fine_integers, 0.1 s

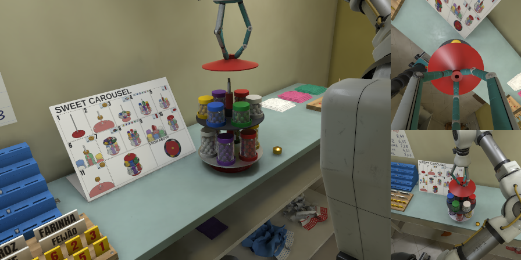R 541 -226 365, 0 0 -100, 21 -98 1, 22, tips 0 -16 198, 16 10 199, -15 10 199. Base. Camera -68 426 527, 70 -58 -41, -66 -75 -6
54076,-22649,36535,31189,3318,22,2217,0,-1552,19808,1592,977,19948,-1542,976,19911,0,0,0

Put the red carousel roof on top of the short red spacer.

54069,-22134,34402,31248,3328,41,762,0,301,19143,-1209,-580,18648,1303,-347,18710,7,10,3
